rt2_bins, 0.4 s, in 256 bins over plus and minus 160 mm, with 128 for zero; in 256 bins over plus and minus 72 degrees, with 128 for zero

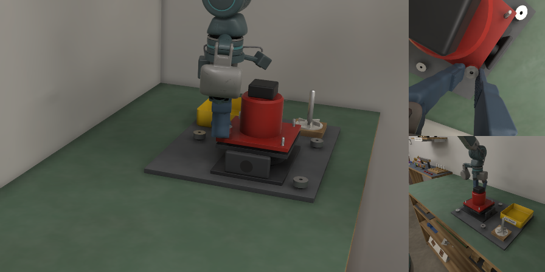R 619 187 90, 0 1 -100, -53 85 1, 25. Camera 40 1086 488, 53 -77 -36, -82 -58 4

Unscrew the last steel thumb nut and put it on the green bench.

0 120 124 128 129 128 207 255
